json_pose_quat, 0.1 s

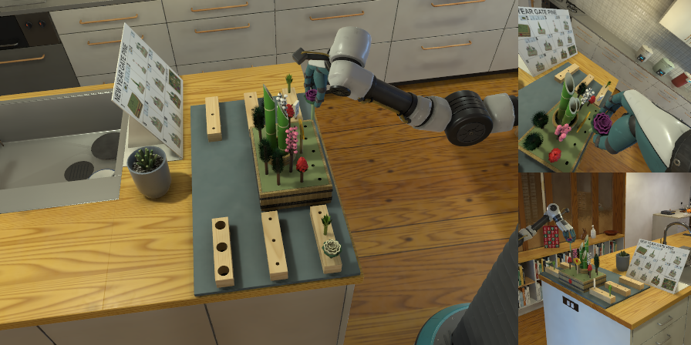R 654 -338 324, 14 3 -99, 17 -99 0, 39, tips 14 19 125, 24 74 125, 6 73 125, -10 42 59, -22 41 53. Base. Camera 773 577 1054, 3 -67 -74, -100 2 -6
{"arm": {"position": [0.654, -0.338, 0.324], "rotation": [0.008, -0.994, -0.085, -0.069], "gripper": 0.039, "thumb": [0.014, 0.019, 0.125], "index": [0.024, 0.074, 0.125], "middle": [0.006, 0.073, 0.125], "ring": [-0.010, 0.042, 0.059], "little": [-0.022, 0.041, 0.053]}, "base": [0.000, 0.000, 0.000]}

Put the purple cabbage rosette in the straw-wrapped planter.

{"arm": {"position": [0.650, -0.330, 0.268], "rotation": [0.005, -0.997, -0.033, -0.070], "gripper": 0.024, "thumb": [0.015, 0.025, 0.124], "index": [0.023, 0.069, 0.125], "middle": [0.006, 0.070, 0.125], "ring": [-0.011, 0.042, 0.059], "little": [-0.021, 0.040, 0.054]}}
